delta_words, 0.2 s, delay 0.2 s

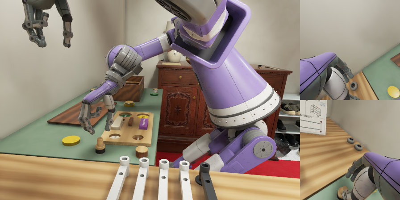R -137 236 531, 9 98 -19, -90 0 -43, 29, tips 15 25 124, 24 69 125, 7 69 125, -10 40 66. L -234 0 491, 0 100 0, 99 0 -10, 45, tips 15 -9 125, 21 -71 127, 4 -67 126, -10 -40 66. Base. Camera 1072, 1 27 96, 100 -4 0

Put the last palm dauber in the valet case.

R down 33 away 1 tipaway 0 open 1t500500500i500500500m500500500r500500499 L right 0 close 1t500501500m500500500r500500500
